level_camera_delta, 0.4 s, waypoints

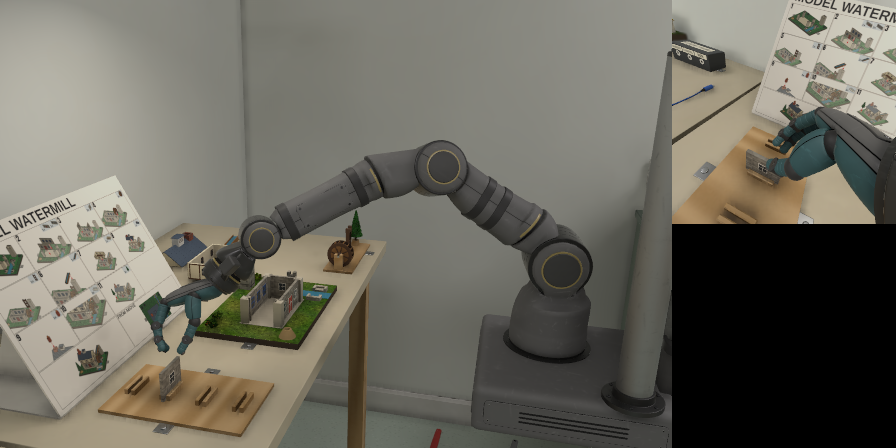R -249 485 908, -13 85 -51, -97 0 25, 16, tips 12 25 105, 20 54 105, 6 54 105. Base. Camera 566, 0 30 95, 100 -1 0

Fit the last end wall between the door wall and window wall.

R495529482500500500508t500496500i500504500m500504500 B500500500
